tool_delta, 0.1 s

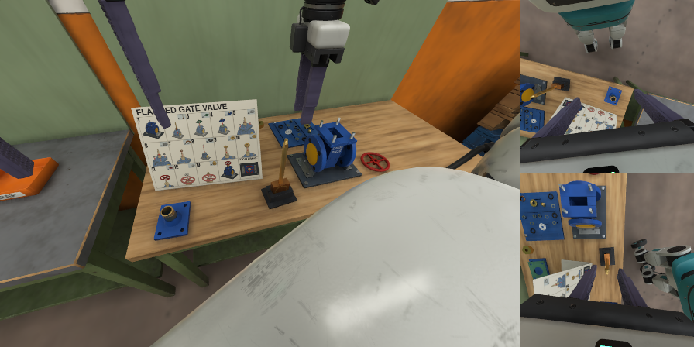R 101 211 380, 0 100 0, 10 0 -99, 50. L -184 120 162, 0 100 0, -79 0 -61, 128. Base. Head -38 49. Camera 1333, 0 75 66, 100 0 0

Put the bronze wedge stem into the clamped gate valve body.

R480502510500500483500 L500500500500500500500
